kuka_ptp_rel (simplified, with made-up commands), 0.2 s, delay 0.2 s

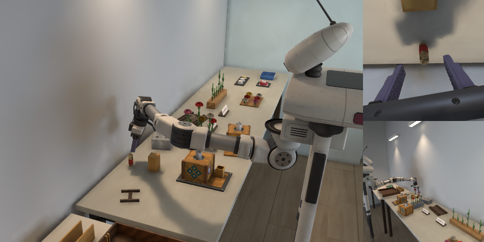R joints -19 97 94 65 93 83 120, 913 -139 913, 21 5 -98, -24 97 0, 65. Torso joints 609. Base. Camera 158 1266 1742, 32 -86 -40, -93 -35 2

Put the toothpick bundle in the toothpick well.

PTP_REL {A1 1.19, A2 -1.10, A3 0.58, A4 -2.90, A5 0.45, A6 -0.88, A7 1.69}
GRIP(42.2)
